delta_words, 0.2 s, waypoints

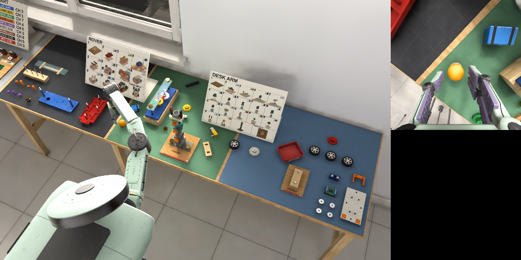R -469 1611 1211, 0 100 0, 94 0 35, 54. Base. Camera 1669, -3 82 57, 100 3 0

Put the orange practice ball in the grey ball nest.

R down 23 tipaway 0 B500500500
